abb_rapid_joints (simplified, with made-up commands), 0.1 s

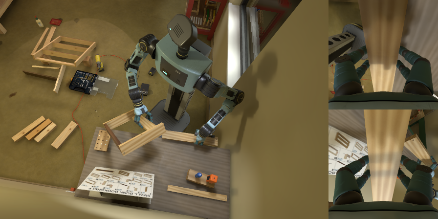R joints 12 24 -39 124 -141 71 66, 401 26 221, 30 64 -71, -95 29 -13, 56, tips 19 -33 130, 19 39 131, -19 37 131, -19 -35 131. L joints -53 30 21 131 35 -81 -143, 197 372 69, -1 0 -100, 85 53 -1, 56, tips 19 35 130, 19 -37 131, -19 -37 131, -19 36 131. Torso joints 832. Base. Camera 716 322 1441, -36 -20 -91, -63 77 8
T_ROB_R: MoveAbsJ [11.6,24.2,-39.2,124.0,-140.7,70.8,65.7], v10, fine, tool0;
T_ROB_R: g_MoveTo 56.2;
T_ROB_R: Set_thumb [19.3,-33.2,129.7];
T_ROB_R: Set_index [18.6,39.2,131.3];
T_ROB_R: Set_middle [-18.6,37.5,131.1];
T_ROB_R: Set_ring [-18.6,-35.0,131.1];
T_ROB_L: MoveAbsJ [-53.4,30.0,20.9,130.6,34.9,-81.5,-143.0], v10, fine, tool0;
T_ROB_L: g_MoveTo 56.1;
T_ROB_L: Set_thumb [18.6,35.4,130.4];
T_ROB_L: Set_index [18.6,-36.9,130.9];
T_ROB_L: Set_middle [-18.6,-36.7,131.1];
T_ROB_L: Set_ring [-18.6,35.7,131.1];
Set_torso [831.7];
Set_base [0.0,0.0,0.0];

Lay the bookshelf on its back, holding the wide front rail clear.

T_ROB_R: MoveAbsJ [11.4,24.5,-39.8,125.0,-142.5,70.6,65.7], v150, fine, tool0;
T_ROB_R: g_MoveTo 41.2;
T_ROB_R: Set_thumb [18.6,8.9,110.6];
T_ROB_R: Set_index [18.6,-25.6,90.2];
T_ROB_R: Set_middle [-18.6,-25.8,90.2];
T_ROB_R: Set_ring [-18.6,25.9,90.1];
T_ROB_L: MoveAbsJ [-53.8,29.8,21.2,130.8,35.2,-81.2,-143.3], v150, fine, tool0;
T_ROB_L: g_MoveTo 41.4;
T_ROB_L: Set_thumb [18.5,-8.7,112.3];
T_ROB_L: Set_index [18.6,24.9,88.1];
T_ROB_L: Set_middle [-18.6,25.1,89.2];
T_ROB_L: Set_ring [-18.6,-25.7,90.3];
Set_base [6.7,-7.7,5.1];
